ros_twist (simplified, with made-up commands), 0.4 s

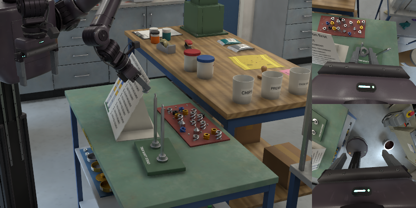R 395 -201 468, 0 0 -100, 0 -100 0, 110. L 439 264 298, 39 54 -75, 82 -57 1, 26. Base. Camera 1398 -1026 924, -53 75 -40, 82 58 0

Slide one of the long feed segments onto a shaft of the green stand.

right_twist: {linear: {x: 0.001, y: 0.001, z: 0.000}, angular: {x: 0.00, y: 0.00, z: 0.00}}
right_gripper: {position: 0.110}
left_twist: {linear: {x: -0.011, y: 0.005, z: -0.002}, angular: {x: 0.02, y: 0.00, z: 0.00}}
left_gripper: {position: 0.016}
cmd_vel: {linear: {x: 0.000, y: 0.000}, angular: {z: 0.000}}
